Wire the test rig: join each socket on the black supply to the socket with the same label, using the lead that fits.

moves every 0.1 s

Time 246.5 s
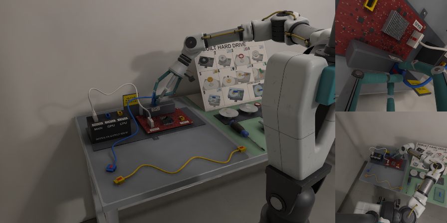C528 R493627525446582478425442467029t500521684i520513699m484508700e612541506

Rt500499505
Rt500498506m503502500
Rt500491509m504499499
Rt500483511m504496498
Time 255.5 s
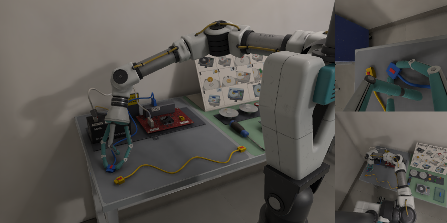C528 R455643430488583445518556581050t500553654i519508701m482509701e548545476

Ri485499496m515498496
Ri484501496m516500496
hold
hold
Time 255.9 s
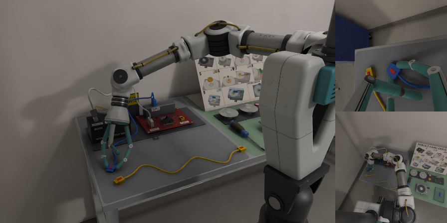C528 R455643430488583445518556581050t500553654i518509701m482509701e548545476

hold
hold
R504485502
R506472506500499501500
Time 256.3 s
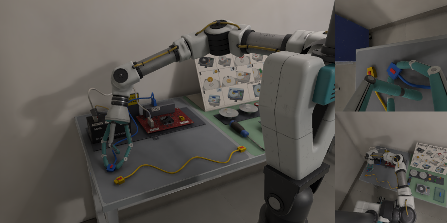C528 R456641431488583445518556581050t500553654i518510701m482510701e548545476

R508465509501496505500
R508469510502491510500
R508474512504486515500
R507476514505483519500e524489520
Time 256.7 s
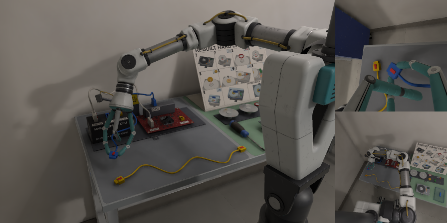C528 R458632434485583446505555583050t500553654i518510701m482510701e554538482

R508478516507480523500e528490522
R508478517508477525500e530493522
R508480518509476527500
R506482519510475527500
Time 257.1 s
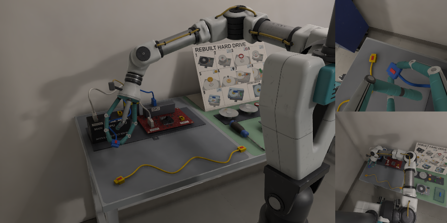C528 R460624441473582449464541584050t500553654i518510701m482510701e565535490

R505484520512476527500
R505485519513476527500
R504487519515476527500e529506516
R504488520515476526500e527507514
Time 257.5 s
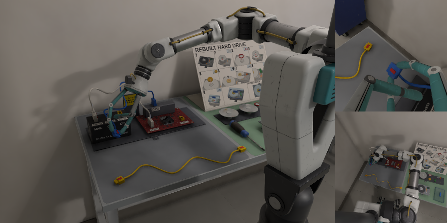C528 R461619449461579452432511573050t500553654i518510701m482510701e576536496

R502489520517477526500
R502490521517477526500
R501491521519478525500
R500492521520478525500
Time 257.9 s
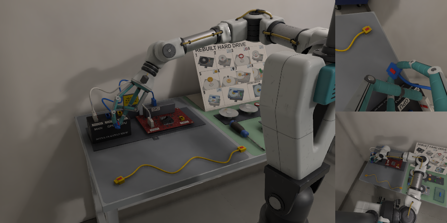C528 R461616456452576456418479553050t500553654i518510701m482510701e585539500

R499493522521478524500e522511508
R498494523522479524500e520512507
R496495524522479523500e520512506
R495496524523480523500e517514505
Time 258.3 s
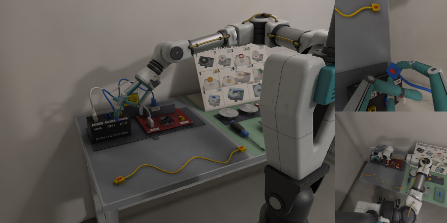C528 R460613466440570462420442518050t500553654i518510701m482510701e592543503

R493497525523481521500
R492498524522483520500
R490499523520486517500
R489501523518488514500
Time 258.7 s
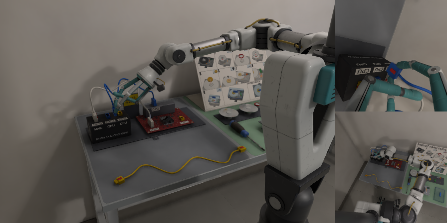C528 R456613475432565466435425486050t500553654i518510701m482510701e596548504

R485502525513492510500
R481503527508495507500e487512496
R477505527504498503500
R477504524
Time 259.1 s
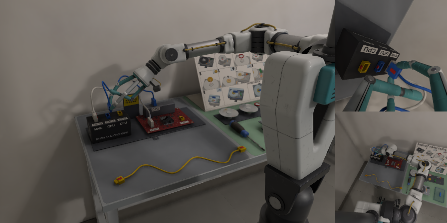C528 R450614485429563468442422475050t500553654i518510701m482510701e593551503

R484504515
hold
hold
hold
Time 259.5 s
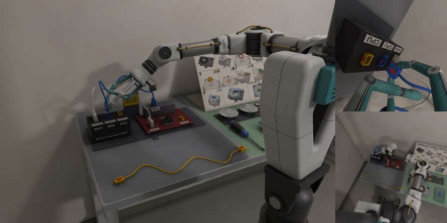C528 R447615488429563468442423475050t500553654i518510701m482510701e589554501

hold
R500503499500500502500
R500508499500500503500
R500511499499500503500
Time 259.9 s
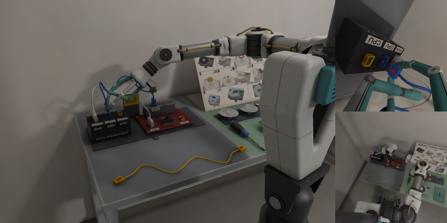C528 R447616488428562468444421475050t500553654i518510701m482510701e589555501

R500511499499500503500
R499509499
R500508498
R500505498
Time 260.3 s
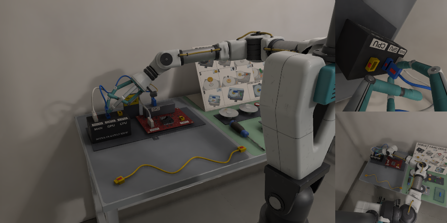C528 R446620488427560468445420476050t500553654i518510701m482510701e590559501

R500504498
R500503498
R500503498
hold
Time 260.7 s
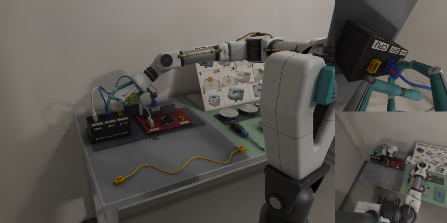C528 R446621488427560468446420476051t500553654i518511701m482511701e590560501

hold
hold
Rt500490511i494496497m504496497
Ri494495497
Rt500490511i492494497m506495497
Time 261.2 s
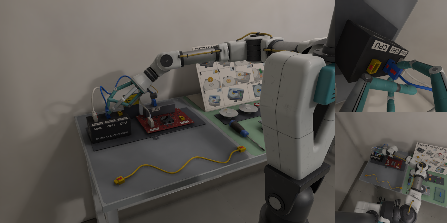C528 R446621488427560468446420475044t500544665i519509700m481509700e590560501

R500501499t500489510i489494496m510495496
R500501499t500489510i486495496m513495497
Rt500488510i485496496m512497498
Rt500488509i484499496m512499498
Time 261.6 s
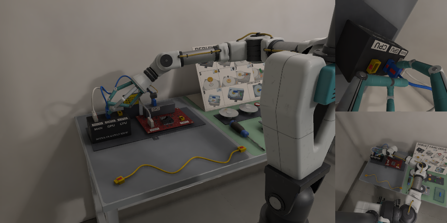C528 R446621488426560468446420475033t500529678i519509700m482509700e590560501

hold
hold
hold
Rt500494506i496498499m504499499
R500501499501500499500i494497499m507498499
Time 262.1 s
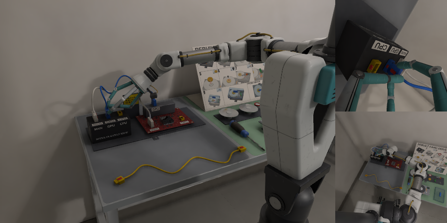C528 R446621488427560468446420475029t500521684i518510700m482510700e590560501

R500499498503500494500i491496499m510498498
R499498498505500489500i487495497m512496497e483477497
R499497498507500485500t500498502i483494496m515495496
R499497498508500484500t500497502i481493494m517494495
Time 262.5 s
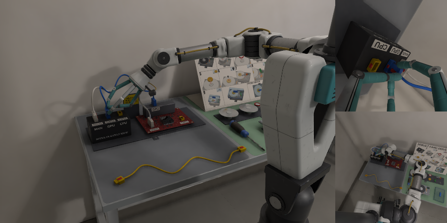C528 R447621488433568470438426472027t500518688i519510701m482510700e585554500

R500498499506500488500
hold
hold
hold
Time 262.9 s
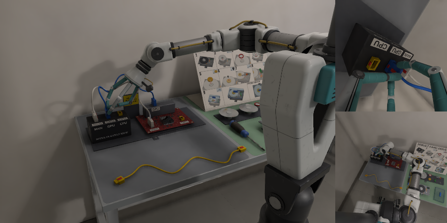C528 R447620488440575474432434469027t500518688i518510701m482510700e581549499

hold
R502503500
R502506500
R503508500
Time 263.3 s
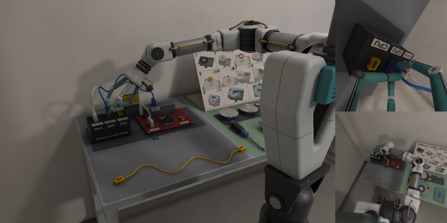C528 R447620488440575474432434469027t500518687i518510701m482511700e581549499

R503509500
R502511500t500497502i494497497m505496498
R502512500t500495503i492495496m507494497
R501512500t500493505i489493495m509491496
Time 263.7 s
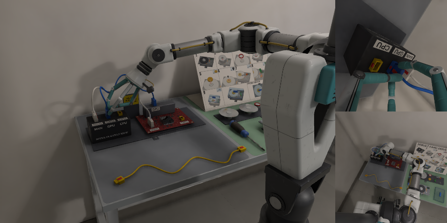C528 R447622488439575474432434469030t500520686i519512700m482512700e581550499

R501512500t500490507i485489494m512489495
Rt500487509i482486494m514486495
R502509499t500484510i481485494m516485494
hold
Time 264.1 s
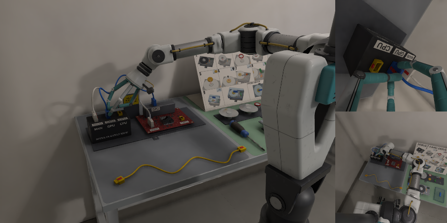C528 R447622488439574474433433469027t500519688i519510700m482509700e581551499

Rt500497500i495498499m503500499
Rt500496501i492498498m506501499
Rt500494502i489496497m508500498
Rt500489505i485491495m511494497
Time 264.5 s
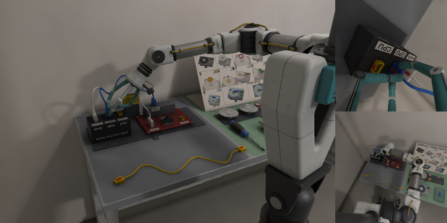C528 R447623488439575474432433469031t500521685i519513701m482513700e581551499

Rt500486507i482486493m513490495
Rt500483509i480483492m515487494
R502506500
R502503500
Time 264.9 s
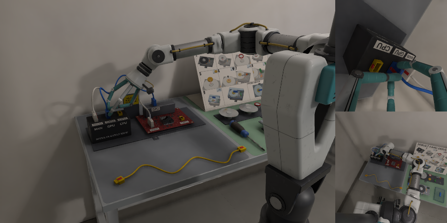C528 R447622488439574474432433469026t500518686i518509700m482509700e581551499

R502501500t500499503i494499499m505499499
R502498500t500499505i491499499m507499499
R501497499t500500505i488498498m510498498
Rt500496506i485494496m513495497
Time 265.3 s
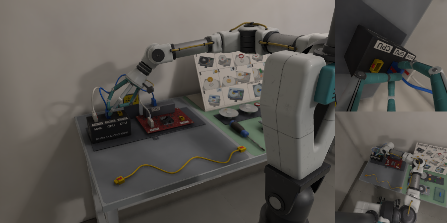C528 R447622488440575474431434469029t500520689i519512701m482511701e581550499

Rt500494504i482492493m515493495
Rt500491502i481491493m517491493
hold
hold
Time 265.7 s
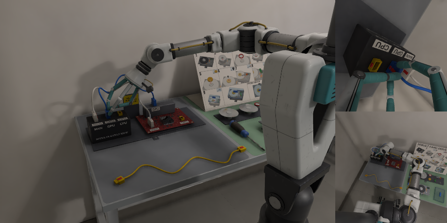C528 R447621488440575474431434469025t500517689i518509701m482508700e581550499

hold
Rt500511492i505503500m493504500
Rt500522484i509505500m487508500
Ri512506499m485508499
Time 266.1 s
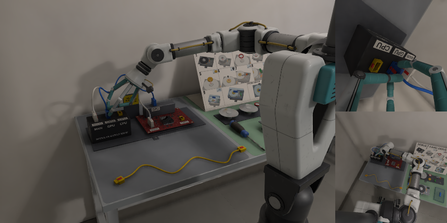C528 R447622488440576474431435469040t500527681i522511701m476511700e581550499

Ri505503500m495503500
Ri498500500m504499500
R500499498i495499500m507498500
Ri496499499m505499500
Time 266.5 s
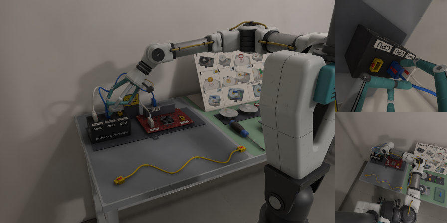C528 R447622488440576474431435469051t500538673i525513700m474514700e581549499

hold
hold
R510488501m501500500e509492505
R521475502e521484509
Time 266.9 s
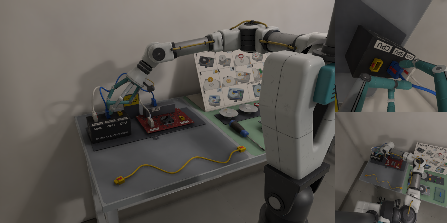C528 R449620488440576474431435468048t500538673i523513700m477514700e582549499

R533464499e535477513
R541459491e540473513
R538467485500500499500e535476510
R524479487e523487506
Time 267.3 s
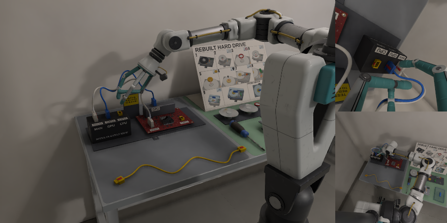C528 R462608486440576475431435469048t500538673i523513700m477514700e595539504

hold
hold
R500499498500499499500
R500499498
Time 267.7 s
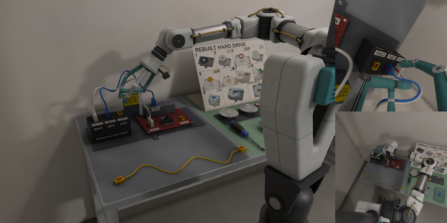C528 R463607485441576474431435468048t500538673i523513700m477514700e597538504

hold
hold
R511492491501500499500
R523483482502500498500
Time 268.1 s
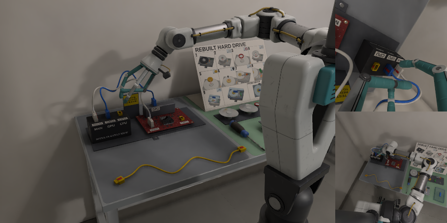C528 R465606484442577474430436468048t500538673i523513700m477514700e598538504

R537474476504500494500
R546470474506500490500
R550469477507500486500e520458496
R553468480508500483500e516455493
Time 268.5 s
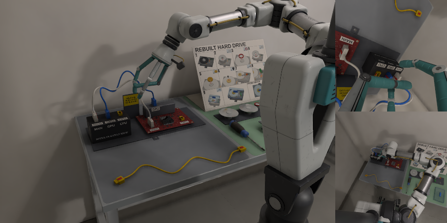C528 R481597476451585480423447464048t500538673i523513700m477514700e606527504

R554469482509499481500e512454490
R555471483510499480500
R556476483511499478500
R557482482511499477500
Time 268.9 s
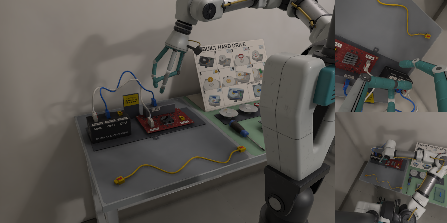C528 R501588472472595491414470459048t500538673i523513700m477514700e610512501

R558491480511499476500e497467486
R558499479511499476500e493470486
R557506479511499476500e488474486
R556512478511499476500e483478486
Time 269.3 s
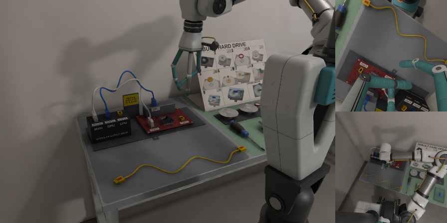C528 R523589466499600503410500456048t500538673i523513700m477514700e609501496

R554518478511499476500
R553523478511499476500
R551529479510499477500
R550534480510500479500
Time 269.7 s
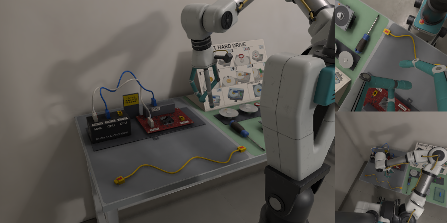C528 R543597459526595516415530457048t500538673i523513700m477514700e600496492

R546540483509500480500e463507494
R543545486508500482500e461514495
R538550490507499484500e459523497
R534553493506499486500e462531501
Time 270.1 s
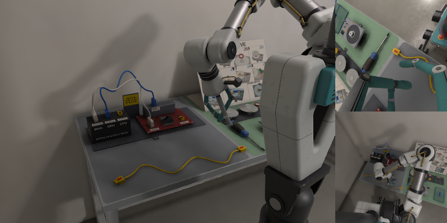C528 R559612456545586525424551460048t500538673i523513700m477514700e586500489

R528552496504500491500e470534503
R522548498502500495500
R517542500501500498500
R512535501
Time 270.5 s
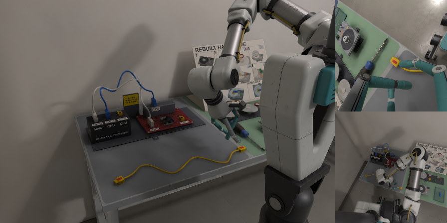C528 R567629456551582527428558462048t500538673i523513700m477514700e577511491

R507523501
hold
hold
hold
hold
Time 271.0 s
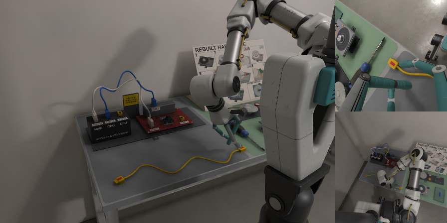C528 R569633456551582527428557462048t500538673i523513700m477514700e576515492

hold
hold
R499499499
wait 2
Rt500510491i498499500m502499500
hold
Rt500509490
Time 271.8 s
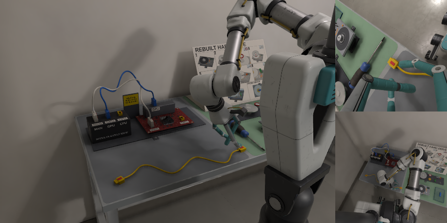C528 R568633456551582527428557462052t500547666i522512699m478513700e576515492

Rt500505493i499500500
Rt500504493
Rt500503494
hold
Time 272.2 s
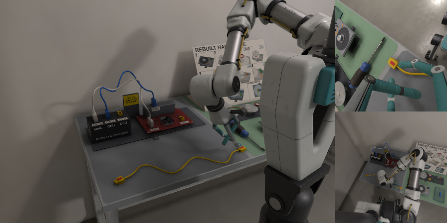C528 R568633456551582527428557462055t500553656i521512699m479513700e576515492

hold
hold
R504506501
R509514504
R513520505
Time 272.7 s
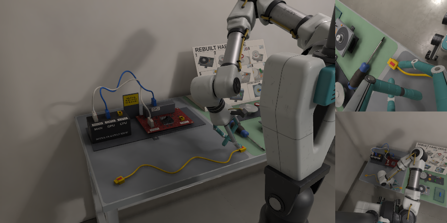C528 R569635457551582527428557462055t500553655i521512699m479513700e576517493

R514520506
R512518505
R510515504
R507510502
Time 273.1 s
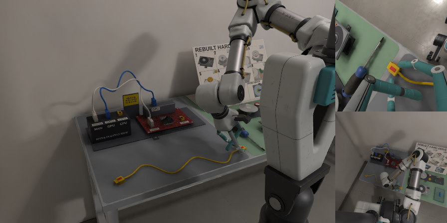C528 R574642459551582527428557462055t500553655i521512699m479513700e578522495

hold
hold
hold
Ri493496500m507496500
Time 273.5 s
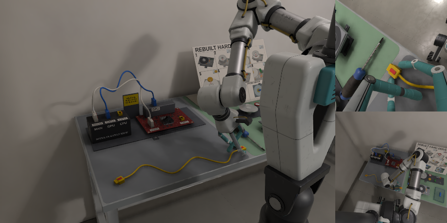C528 R575643459551582527428557462055t500553655i521512699m479512700e578523495

hold
Ri493496500m507496500
Ri493496500m507496500
Ri492497500m509495499
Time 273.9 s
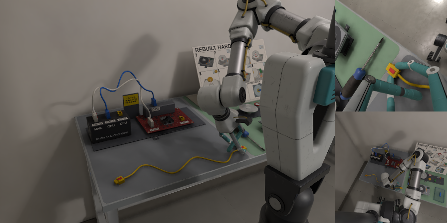C528 R575643459551582527428557462046t500553655i516508700m484508701e578523495

Ri490497498m511495497
Ri486497496m513496496
Ri486499496m514499496
Ri485500496m515501496
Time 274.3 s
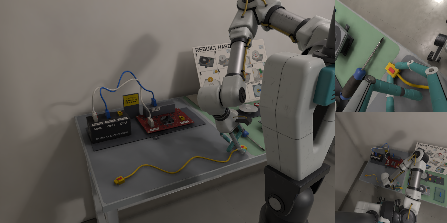C528 R575643459551582527428557462044t500553655i515507701m485506701e578523495

hold
hold
R495486504
R490473510
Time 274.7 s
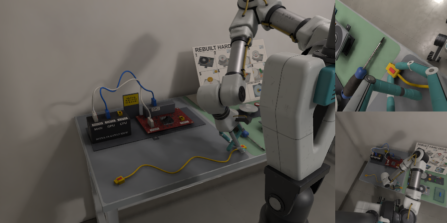C528 R574642460551582527428557462045t500553655i515508701m485507701e579522495

R485465518498500504500
R482466523496500509500e545468507
R480471527493500515500e562473511
R479475530490500520500e578481513
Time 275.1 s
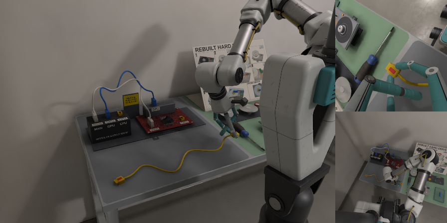C528 R567631468541589522421546459045t500553655i515508701m485507701e592511497

R478479532487499525500
R477482534486499528500e606515514
R477486535485499531500e611533509
R477489536484500533500e608543501
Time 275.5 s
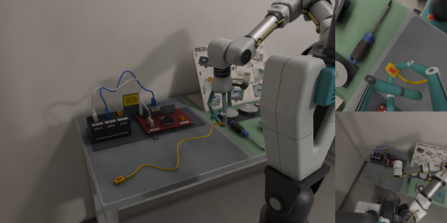C528 R557626479508600505412510453045t500553655i515508701m485507701e625514501

R477491536484500534500e597543492
R477493535484499534500e582540486
R477497535484499534500e565539484
R476499536484499534500e551536485
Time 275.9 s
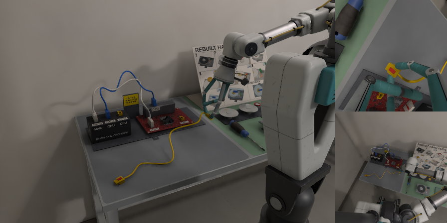C528 R547624490469594485418466455045t500553655i515508701m485507701e654527498

R475502536484500534500e534533488
R474504536484500533500
R473507535486500531500
R472509534488500528500
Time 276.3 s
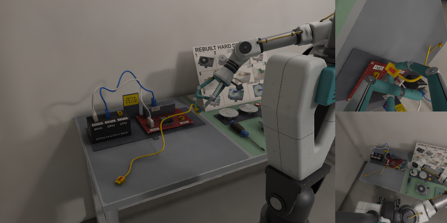C528 R536625502437572469438430465045t500553655i515508701m485507701e662538496

R471511530490500524500
R471512526491500520500
R472515521494500513500
R475516516e473522509
